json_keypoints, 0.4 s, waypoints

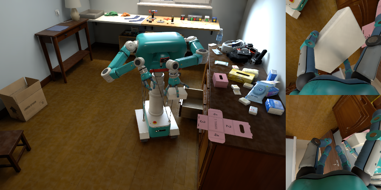R 461 -158 151, 49 36 -79, 35 75 56, 17, tips 0 -15 123, 96 0 108, 0 16 123, -17 0 123. L 520 8 138, 13 17 -98, -4 99 17, 126, tips 0 98 105, 55 0 129, 0 -79 120, -49 0 129. Base. Camera 1612 -407 924, -81 13 -58, 15 99 0
{"right": {"points": [402.4, -202.2, 246.4, 454.4, -172.4, 140.7, 467.6, -144.5, 161.7], "thumb": [0.0, -15.2, 123.0], "index": [96.2, 0.0, 107.8], "middle": [0.0, 15.6, 123.5], "ring": [-16.5, 0.0, 123.4]}, "left": {"points": [504.2, -12.2, 255.1, 517.5, 80.3, 150.2, 522.7, -63.6, 125.6], "thumb": [0.0, 98.5, 105.3], "index": [54.7, 0.0, 128.7], "middle": [0.0, -78.6, 120.2], "ring": [-49.2, 0.0, 128.5]}, "base": [0.0, 0.0, 0.000]}

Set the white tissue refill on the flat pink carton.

{"right": {"points": [403.1, -202.6, 246.1, 454.8, -172.7, 140.4, 468.0, -145.0, 161.2], "thumb": [0.0, -14.5, 122.8], "index": [98.1, 0.0, 105.9], "middle": [0.0, 15.0, 123.9], "ring": [-16.2, 0.0, 123.3]}, "left": {"points": [503.9, -12.2, 255.0, 517.8, 80.0, 149.9, 523.1, -64.0, 125.8], "thumb": [0.0, 98.4, 105.4], "index": [46.9, 0.0, 129.6], "middle": [0.0, -78.8, 120.1], "ring": [-42.1, 0.0, 129.2]}, "base": [122.1, -2.6, -0.196]}
